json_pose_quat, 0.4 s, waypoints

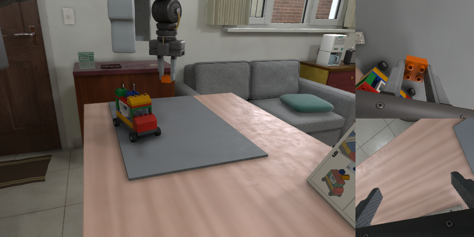R 456 -74 1162, 0 0 -100, 0 100 0, 110. L 462 484 986, 1 0 -100, 95 -30 1, 30. Base. Camera 510 -375 1184, -1 92 -38, 100 2 2
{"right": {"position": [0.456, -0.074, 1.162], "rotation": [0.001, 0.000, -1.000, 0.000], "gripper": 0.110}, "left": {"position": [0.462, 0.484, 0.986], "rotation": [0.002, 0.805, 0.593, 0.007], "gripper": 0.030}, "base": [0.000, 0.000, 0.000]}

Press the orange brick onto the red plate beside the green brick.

{"right": {"position": [0.457, -0.074, 1.162], "rotation": [0.000, 0.000, -1.000, 0.000]}, "left": {"position": [0.372, 0.429, 0.989], "rotation": [0.000, 0.931, 0.366, -0.001], "gripper": 0.019}}
